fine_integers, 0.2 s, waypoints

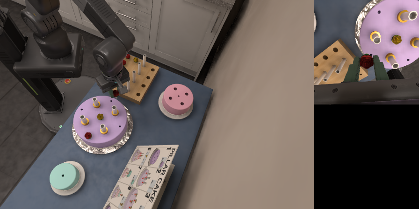R 367 -346 204, 0 1 -100, -86 -51 0, 26. Base. Camera 427 -753 869, 14 46 -88, 99 -9 11
36713,-34607,20443,-27215,15603,78,2622,0,0,0

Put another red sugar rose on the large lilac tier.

37234,-39679,20443,-27276,15652,-97,2038,38,58,-1
